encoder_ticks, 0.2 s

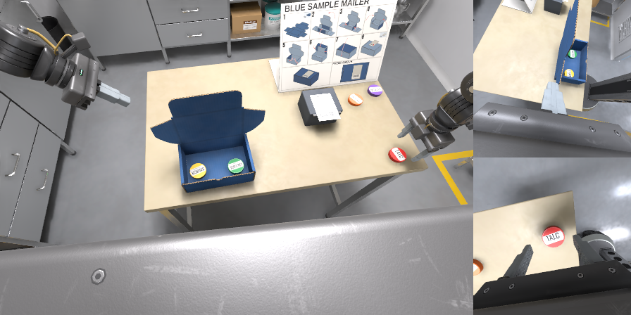R joints 81 66 -120 77 -51 4 8, 432 -602 915, 0 -1 -100, -100 -9 0, 80. L joints 90 54 -98 102 -50 21 -122, 529 237 1119, 5 -62 -79, -100 -8 0, 0. Torso joints 899. Base. Head -6 63. Camera 112 -5 1575, 45 -4 -89, -10 -100 0
2971,2800,677,2921,1464,2097,2143,80,3077,2661,928,3213,1477,2282,662,0,899,0,0,2048,1984,2766

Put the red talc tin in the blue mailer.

2972,2800,677,2923,1463,2095,2144,80,3077,2661,928,3212,1477,2283,661,0,899,0,0,2048,1985,2765
